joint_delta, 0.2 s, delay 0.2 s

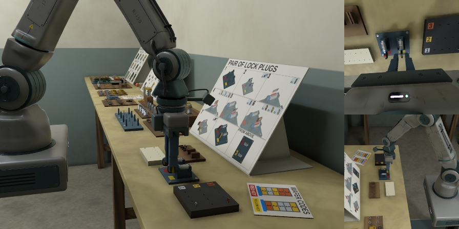R joints 18 24 -16 123 13 35 -44, 413 -211 52, 0 2 -100, 1 -100 -2, 18. Torso joints 503. Camera 205 -948 331, 27 94 -22, 96 -27 0

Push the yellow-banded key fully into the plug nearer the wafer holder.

R482415474492454589532573
